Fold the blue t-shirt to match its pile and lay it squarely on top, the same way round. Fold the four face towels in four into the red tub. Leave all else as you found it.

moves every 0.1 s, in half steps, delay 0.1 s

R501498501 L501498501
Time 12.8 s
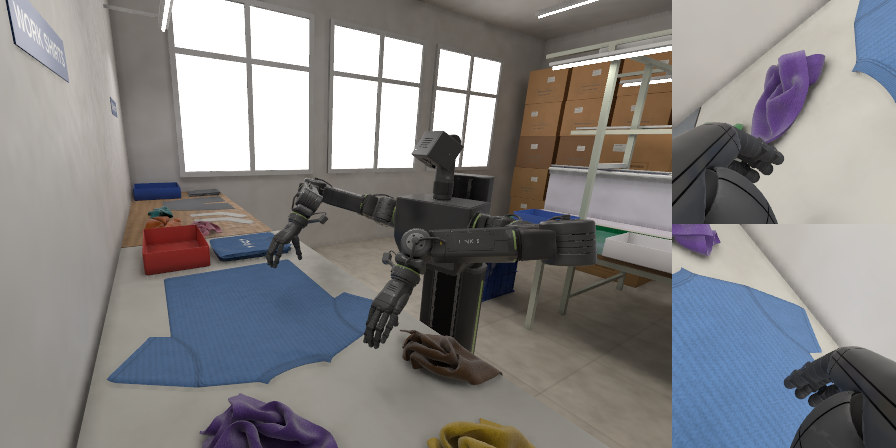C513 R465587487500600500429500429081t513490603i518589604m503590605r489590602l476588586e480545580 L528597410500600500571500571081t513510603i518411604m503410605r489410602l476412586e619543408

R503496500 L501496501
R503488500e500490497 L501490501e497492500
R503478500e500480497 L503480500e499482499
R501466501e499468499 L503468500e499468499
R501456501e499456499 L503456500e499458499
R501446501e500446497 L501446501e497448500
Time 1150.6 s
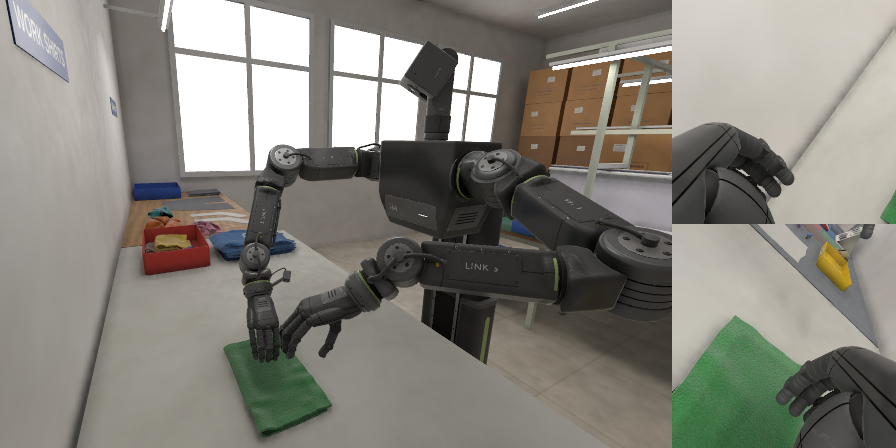C513 R467611408500600498547498412050t513508605i518570605m503570605r489571602l477573592e465515482 L491575364475597497596525509040t513487605i518434605m503434605r489434602l477433592e597533347

R503544503e508558489 L500494503
R500556503e508568497
R500560503e510572501
R502548504
hold
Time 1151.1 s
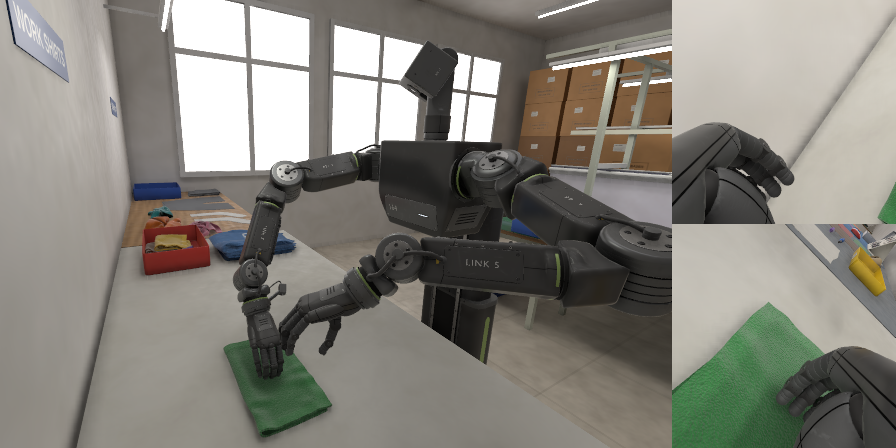C513 R467621408500600500550500414050t513508605i518570605m503571605r489571602l477573592e467527481 L491575364476597498597525508040t513487605i518434605m503434605r489434602l477433592e597533347

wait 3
Rm501500500
Ri500500501
hold
L500500503
hold
Ri500501500
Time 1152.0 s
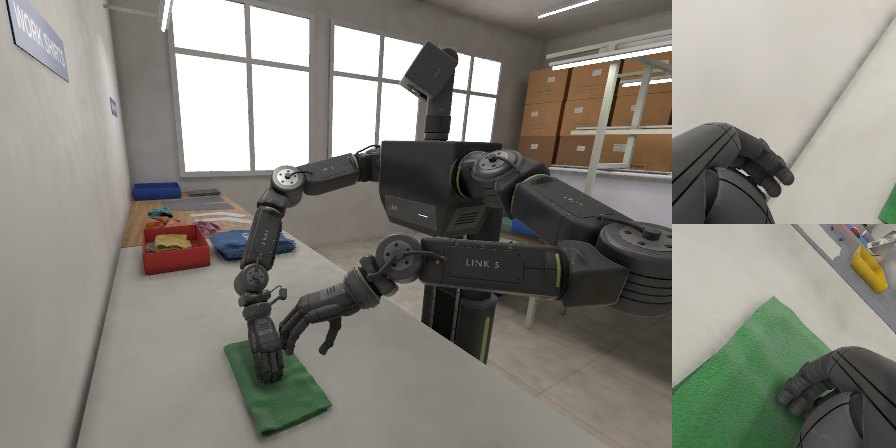C513 R467621408500600500550500413050t513508604i518570606m504571605r489571602l477573592e467528481 L491575364475597498597525508040t513487605i518434605m503434605r489434602l477433592e597533347

Rt500499500
hold
Ri500501499
hold
Rt500501500r500497500l500496500
Rt500510499i500496500m500498500r500494500l500494500
Rt501518498i500491500m500495500
Rt502523496i499488499m500493499l500497500
Rt502520496i499488499m500492499r500496500l500496500
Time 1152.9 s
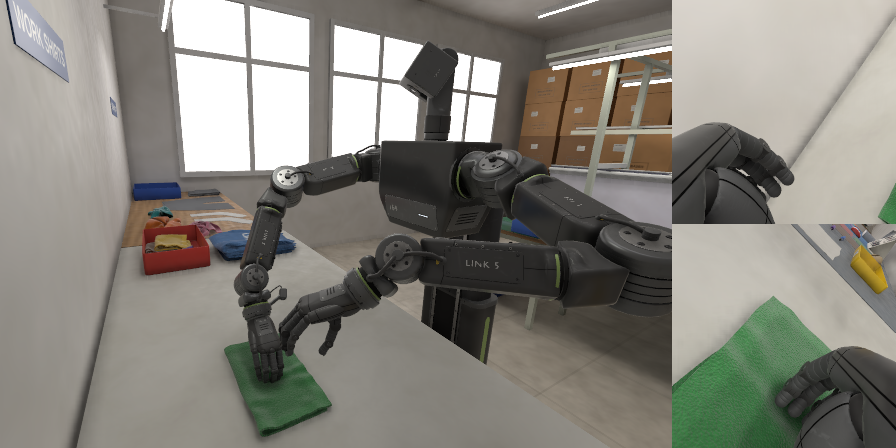C513 R467622408500600500550500413026t514525602i517562605m504565604r489565602l477567592e467528481 L491575364475597498597525508040t513487605i518434605m503434605r489434602l477433592e597533347

Rt501511498i500491499m500493500r500494500l500494500
Rt500502500m500495500r500493500l500493500
Rt499497502i500497500m500496501r500493500l500493500
Rt499496501i500499500m500498500r500496500l500496500
Rt499493502i500501501m500500501r501500500l499500500
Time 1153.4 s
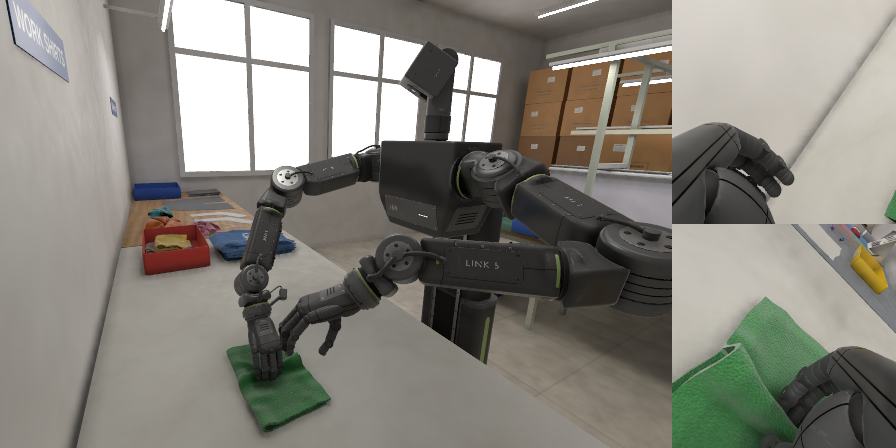C513 R467622408500600500550500413017t514529602i517557604m504559604r489557602l477558592e467528481 L491575364475597498597525508040t513487605i518434605m503434605r489434602l477433592e597533347

Rt499493502i500502501r501500500l500501500
Rt500499501i500499500r500498500l500498500
Rt500506499i500497499m500498500
Rt500505499r499497500
Rt501510497i500495499m500497499r500498500l500498500
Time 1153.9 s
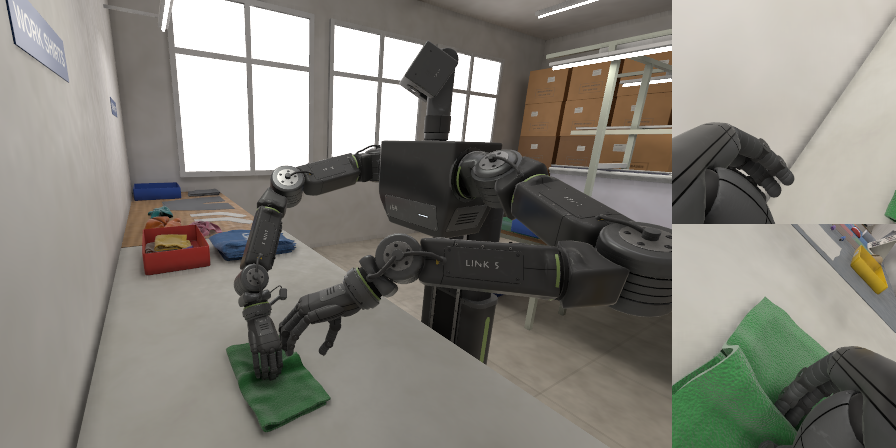C513 R467622409500600500550500413016t513529603i517556604m504558605r489555602l477556592e467528481 L491575364476597498597525508040t513487605i518434605m503434605r489434602l477433592e597533347

Rt501514495i500492498m500495499
Rt501514495i500492498
Ri500492498m500496499r500499500l500499500
Rt501511496m500496499r500498500l500498500
Ri500492498m500496499
Rr500498500
Rt501511495i500491498m500496499l500499500
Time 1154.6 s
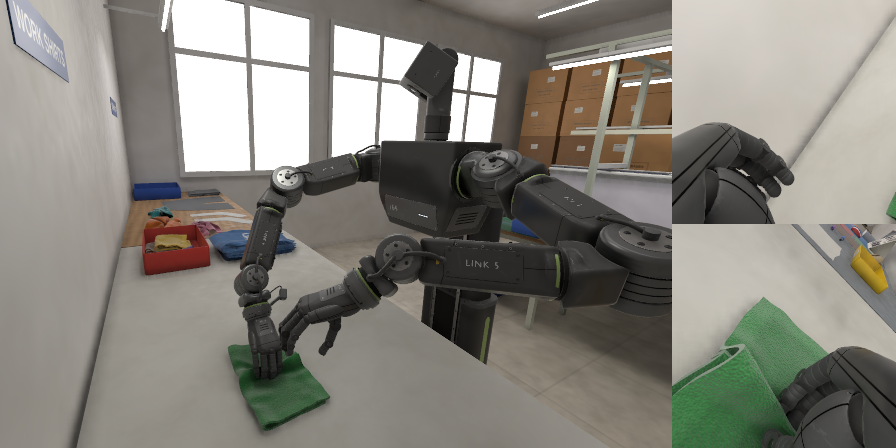C513 R467622408500600500550500413007t514534602i518553605m503554604r489551602l477553592e467528481 L491575364476597498597525508040t513487605i518434605m503434605r489434602l477433592e597533347

Rr500498500
Rm500496499l500499500
Rt500512495i499491497m500496499
Rl500499500
Rm500495499
Ri500491497r500498500l500499500
R500494503
R500480503t501513495
R500466503e492480511
R500456503i499490498e489478517
R500450503l500499500e488476519
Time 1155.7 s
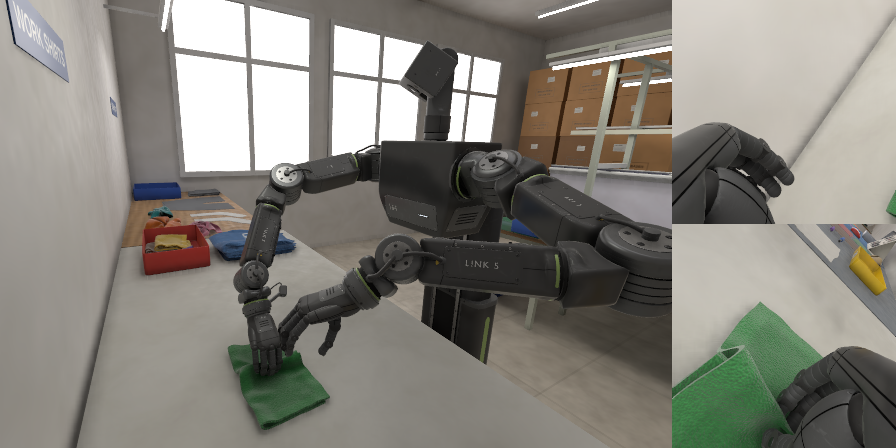C513 R467618408500600500550500413006t514535602i518553605m503553605r489550603l477551592e466525482 L491575364476597498597525508040t513487605i518434605m503434605r489434602l477433592e597533347

R500448503i500490497e489472517
R503446503t501514494i500489496m501495498r500498499e489472517
R501444501l500499500e490470513
R501444501e493462510
R500444503
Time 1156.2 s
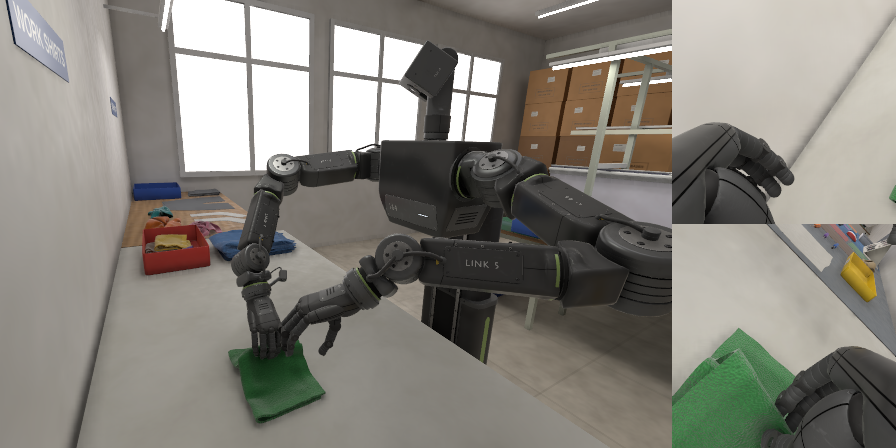C513 R467606408499600500550500413006t514534602i518552605m504553605r489549602l477550592e463519486 L491575364476597498597525508040t513487605i518434605m503434605r489434602l477433592e597533347

R502442504
R502440504
R500438503
R501438501
R501436501
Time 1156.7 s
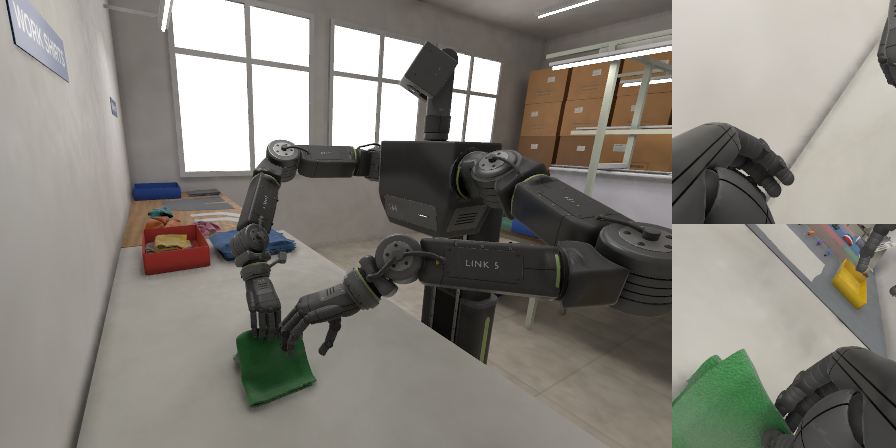C513 R467594408499600500550500413006t514534603i518552605m504553605r489549602l477550592e463509488 L491575364476597498597525508040t513487605i518434605m503434605r489434602l477433592e597533347

R501434501
R502434504
R502432504
R502444504
R501462501
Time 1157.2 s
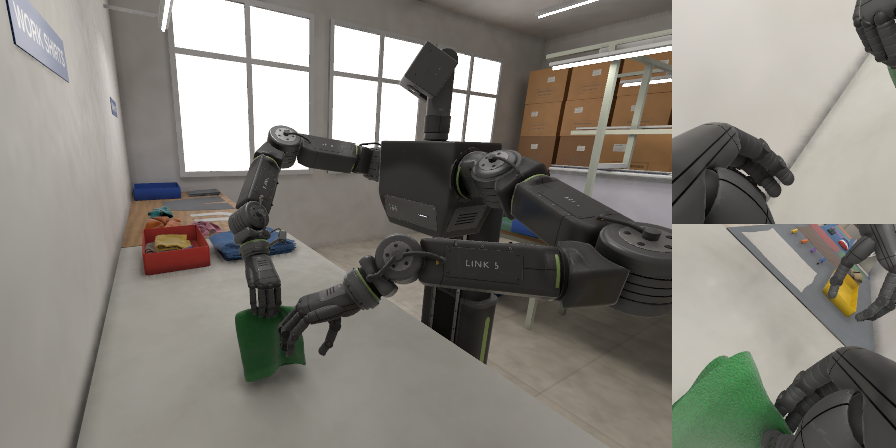C513 R467582409499600500550500413006t514534603i518552605m504553605r489549602l477550592e463499490 L491575364476597498597525508040t513487605i518434605m503434605r489434602l477433592e597533347

hold
hold
hold
hold
R502498504
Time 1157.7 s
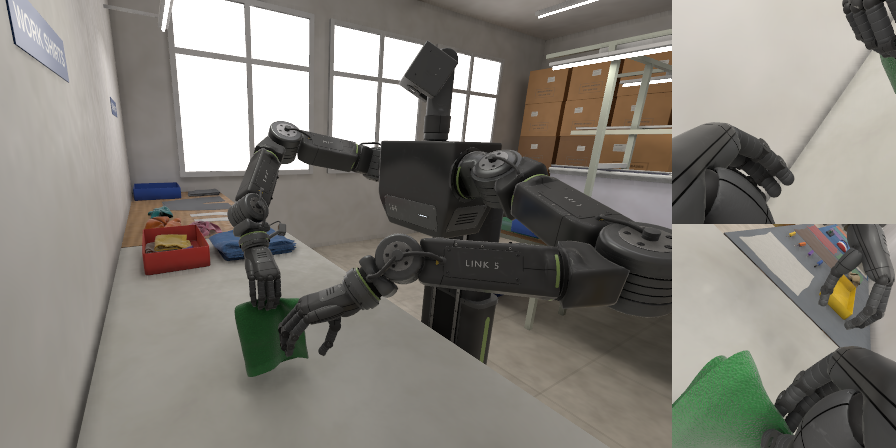C513 R467580408500600500550500413006t514534603i518552605m504553605r489549602l477550592e463498490 L491575364476597498597525508040t513487605i518434605m503434605r489434602l477433592e597533347

hold
hold
hold
hold
hold
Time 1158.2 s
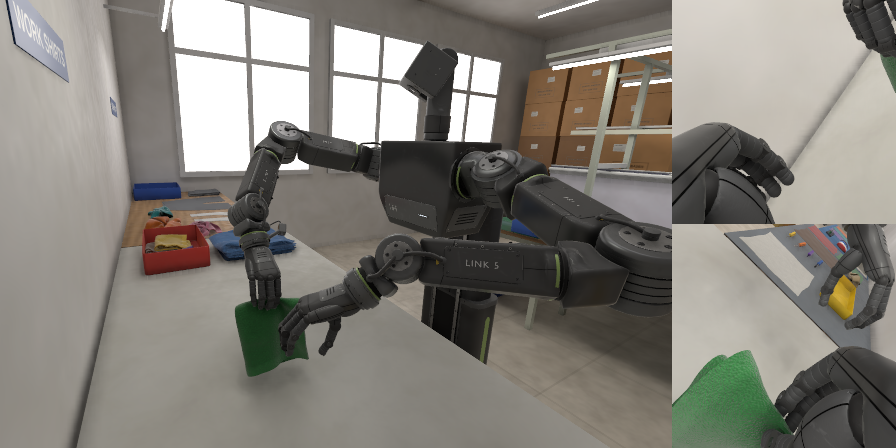C513 R467580408500600500550500413006t514534603i518552605m504553605r489549602l477550592e463498490 L491575364476597498597525508040t513487605i518434605m503434605r489434602l477433592e597533347

hold
hold
hold
hold
hold
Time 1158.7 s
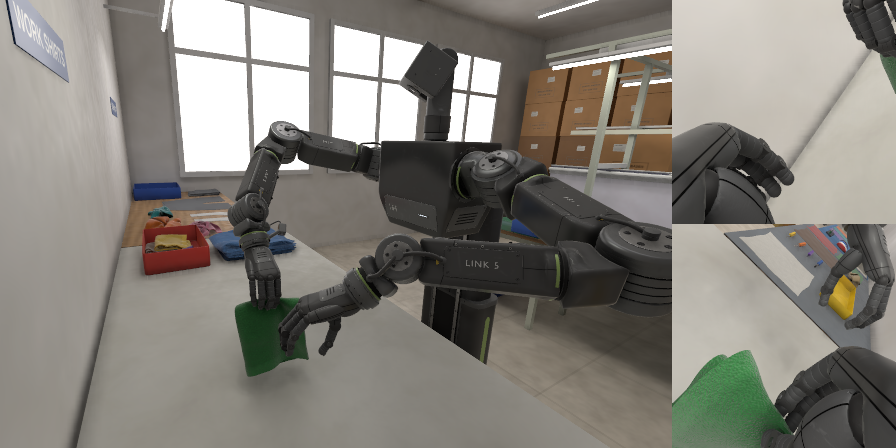C513 R467580408500600500550500413006t514534603i518552605m504553605r489549602l477550592e463498490 L491575364476597498597525508040t513487605i518434605m503434605r489434602l477433592e597533347

hold
hold
hold
hold
hold
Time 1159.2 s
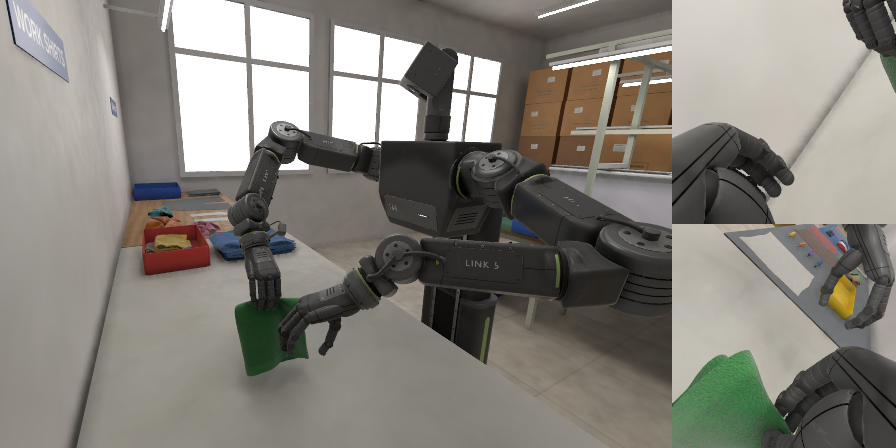C513 R467580408500600500550500413006t514534603i518552605m504553605r489549602l477550592e463498490 L491575364476597498597525508040t513487605i518434605m503434605r489434602l477433592e597533347

hold
hold
hold
hold
hold
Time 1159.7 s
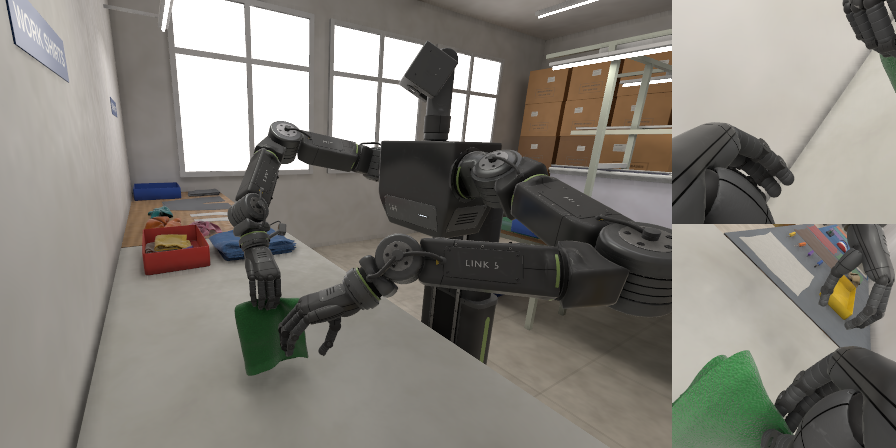C513 R467580408500600500550500413006t514534603i518552605m504553605r489549602l477550592e463498490 L491575364476597498597525508040t513487605i518434605m503434605r489434602l477433592e597533347

hold
hold
hold
hold
hold
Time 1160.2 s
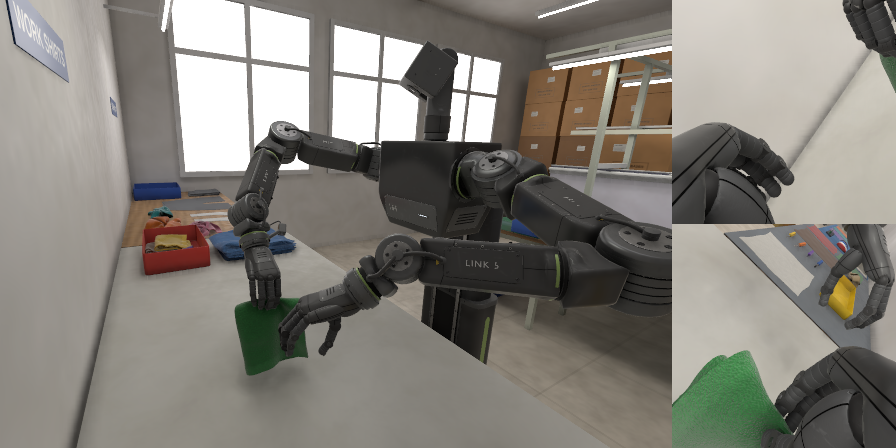C513 R467580408500600500550500413006t514534603i518552605m504553605r489549602l477550592e463498490 L491575364476597498597525508040t513487605i518434605m503434605r489434602l477433592e597533347

hold
hold
hold
hold
hold
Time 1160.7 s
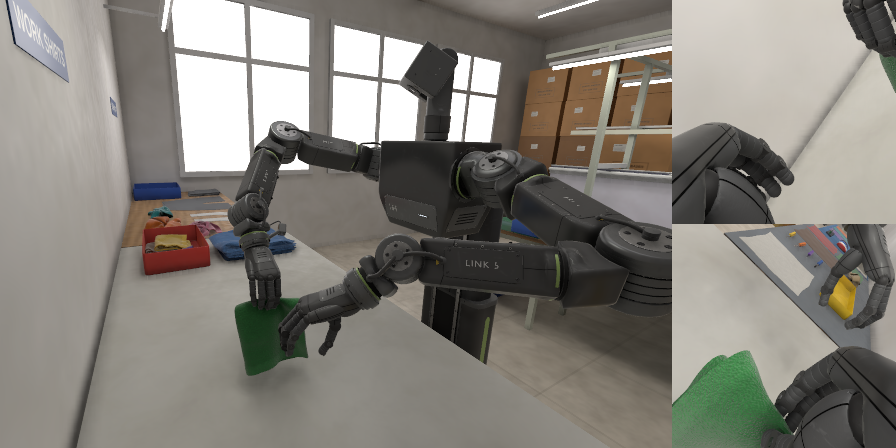C513 R467580408500600500550500413006t514534603i518552605m504553605r489549602l477550592e463498490 L491575364476597498597525508040t513487605i518434605m503434605r489434602l477433592e597533347

hold
hold
hold
R486496503496510499500 L493496502500506497500
R472492506493522499500 L486492497500510497500
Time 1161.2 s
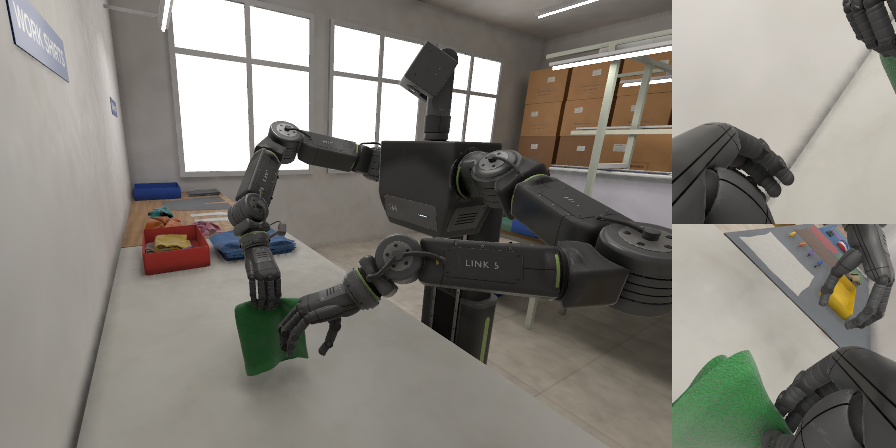C513 R467580408500600499549500413006t514534603i518552605m504553605r489549602l477550592e463498491 L491575364476597498597524507040t513487605i518434605m503434605r489434602l477433592e596533347

R462490508490532499500 L477488498500514494500
R459488511490534499500 L474486498498516496500
R462488514489534500500 L475486501498516496500
R465488516487534499500 L473486502498516496500
R466488518487536499500 L473486505498516496500
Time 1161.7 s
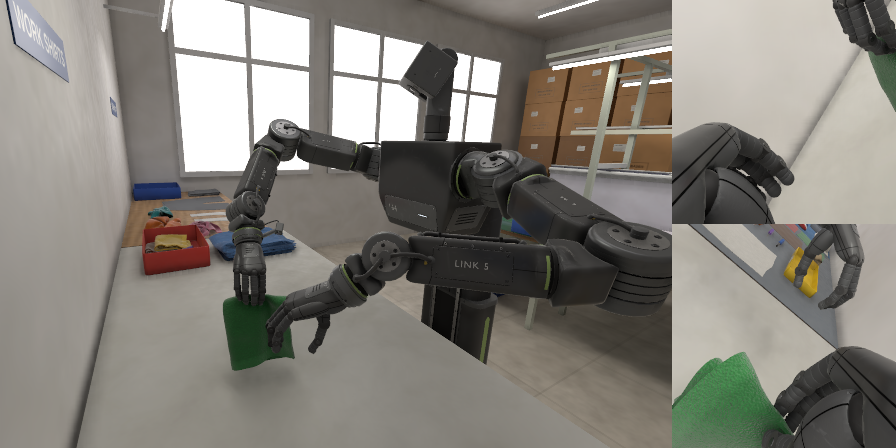C513 R458578410500600491526492404006t514534602i518552605m504553605r489549602l477550592e462496496 L485573363479598500598521495040t513487605i518434605m503434605r489434602l477433592e591532346

R471488519489536497500 L472486506500516497500
R472488520490536499500 L470486508500516497500
R474486522490534499500 L469486509501516496500
R476486525489534500500 L469486512500516494500
R478486526489534500500 L469486515498516496500
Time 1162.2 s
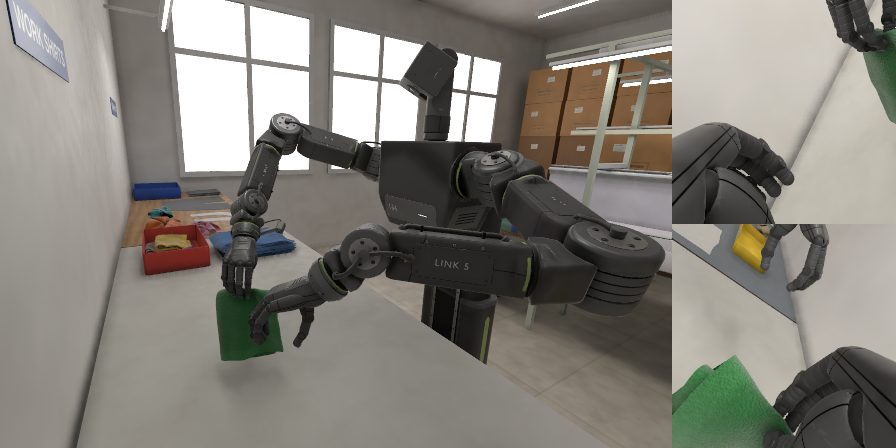C513 R453576413498599485504485401006t513534602i518552605m504553605r489549602l477550592e463491501 L479571364482598503597518485040t513487605i518434605m503434605r489434602l477433592e583533346

R479486530487534499500 L469486515498516496500
R479486530489536497500 L469486515498516496500
R482486530489536497500 L469486515498516496500
R485486530490536499500e503482520 L468486516498516496500
R487486531494534500500e502488524 L469486518498516496500
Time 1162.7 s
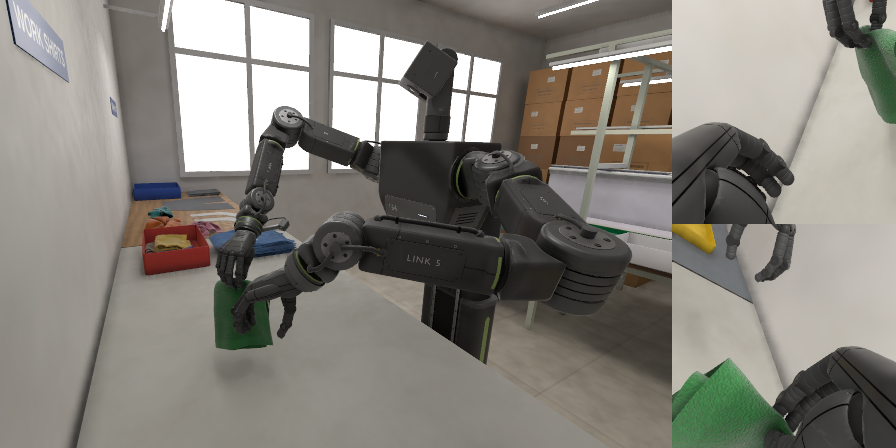C513 R448573418495597478479477405006t512534602i518552605m504553605r489549602l477550592e464486505 L473568367486599503595515474040t513487605i518434605m503434605r489434602l477433592e575533347

R488486536499534499500e502490527 L466486521497516494500
R491486538501534499500e503488525 L467486523496516493500
R492484540503534497500i499490497e505486524 L464486526496516493500
R498486542504534498500e505486524 L464486529496516493500
R501484545504534498500e506484525 L461488532496516493500
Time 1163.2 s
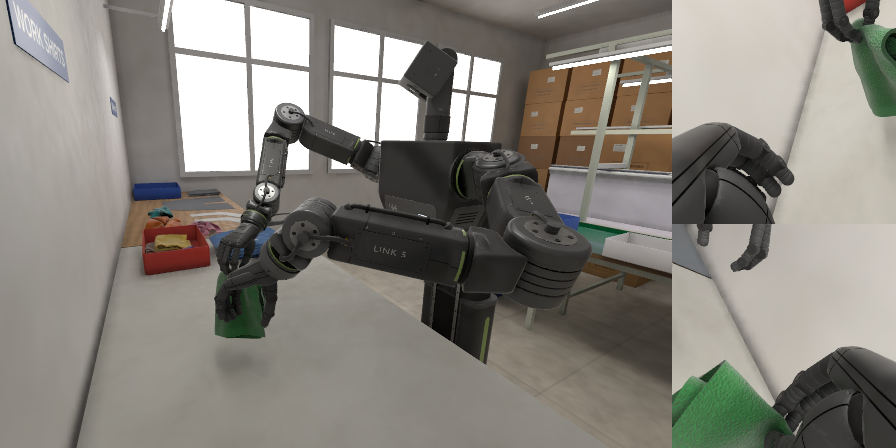C513 R446570427490597480454478414006t512534602i518552605m504554605r489550602l477550592e465483511 L465566371492600503592509462040t513487605i518434605m503434605r489434602l477433592e564532350

R505484549504534498500t503515494m500494498r500498500e508484527 L458486535496516493500
R507484551503536497500l500499500e508486530 L457488539496518493500
R510484554503534497500e506492534 L457486542496518493500
R511484555503534497500i500490497e504498540 L457486545496518493500
R515482556504534498500e502504544 L456486546496516493500
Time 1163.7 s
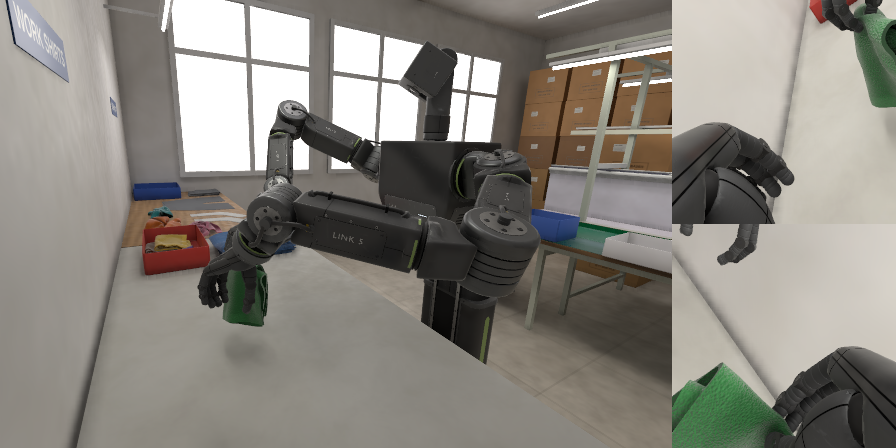C513 R447567436488598484436480426006t511534603i518552605m504554605r489549603l477549592e466481519 L457563378497600501587503452040t513487605i518434605m503434605r489434602l477433592e551530355

R518484559506534497500e501510548 L453486549496516493500
R521482562504534498500i499490496r500498499e501516551 L452486551496516493500
R523484563503534497500e501520554 L453486552496516493500
R525482566503536497500i499490496e503522555 L452486553496516493500
R524484565503534497500e504524551 L454488553496516493500
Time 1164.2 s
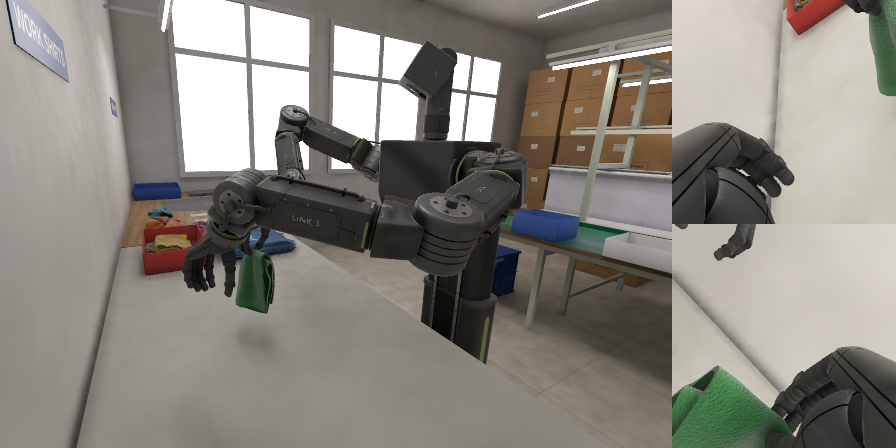C513 R451564449486598489420482443006t511534603i518551605m504553605r489549603l477549592e466484530 L447561388502600498581497442040t513487605i518434605m503434605r489434602l477433592e537526364

R519488546503524497500m500493498e504518537 L468490539
R512492525
hold
Rt504516493r501498500
R504498498l500499500
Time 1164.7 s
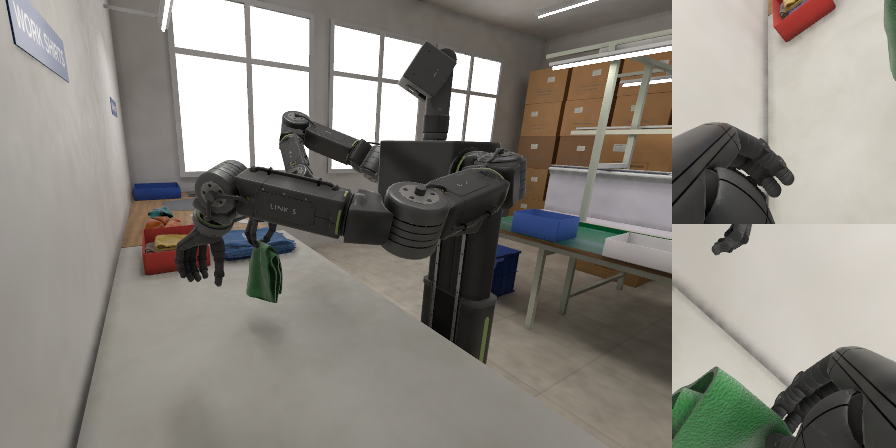C513 R453563455486599492414484451006t511534603i518551605m504553606r489549603l477549592e467486535 L442560393504600497578494438040t513487605i518434605m503434605r489434602l477433592e531525370

hold
hold
Rr500498499
L504498498
hold
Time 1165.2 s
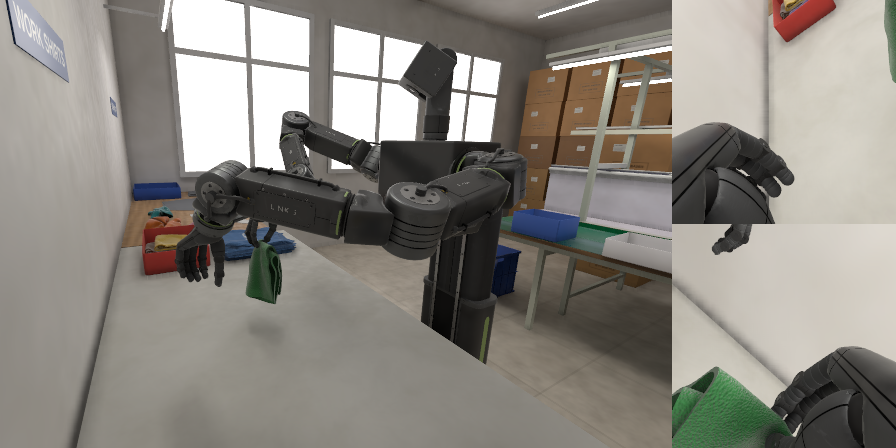C513 R453563455486599492414484451006t511533603i518551605m504553606r489548603l477548592e467486535 L442560393504600497578495438040t513487605i518434605m503434605r489434602l477433592e531525370

hold
hold
hold
hold
hold
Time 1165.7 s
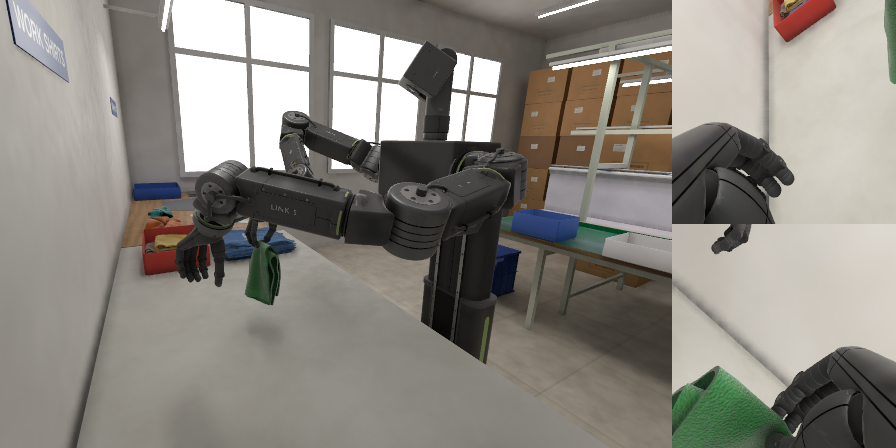C513 R453563455486599492414484451006t511533603i518551605m504553606r489548603l477548592e467486535 L443560393504600497578495438040t513487605i518434605m503434605r489434602l477433592e531525370

B500499500
B500495500
B500489500
B500482500
B500476500
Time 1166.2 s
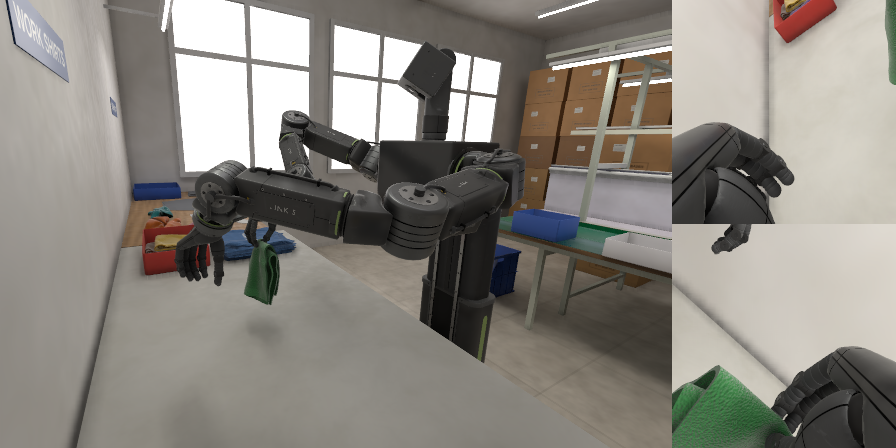C513 R451562457486599492414484451006t511533603i518551605m504553606r489548603l477548592e465486539 L441560395504600497578495438040t513487605i518434605m503434605r489434602l477433592e529525373

B500470500
B499465500
B499460500
B500455501
B500450501
